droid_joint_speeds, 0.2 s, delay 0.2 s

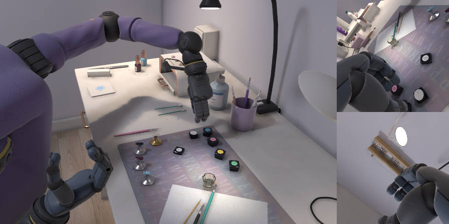R joints 71 23 -82 113 -97 -56 -48, 500 0 263, 0 1 100, 67 74 0, 38, tips 16 13 105, 26 67 106, 7 67 106. L joints -33 95 49 97 114 -58 -48, 534 468 81, 7 8 -99, -64 77 1, 28, tips 17 -18 105, 26 -62 107, 7 -62 107. Torso joints 150. Camera 785 -278 576, -36 77 -53, 91 42 1

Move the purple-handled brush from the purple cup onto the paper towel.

[0.00, 0.00, 0.00, 0.00, 0.00, 0.00, 0.00, 0.54, 0.000, 0.000, 0.000, 0.000, 0.000, 0.000, 0.000, 0.000, 0.000, 0.26, -0.01, 0.11, 0.18, -0.77, -0.05, 0.59, 0.66, 0.000, 0.000, 0.000, 0.000, 0.000, 0.000, 0.000, 0.000, 0.000, 0.000]
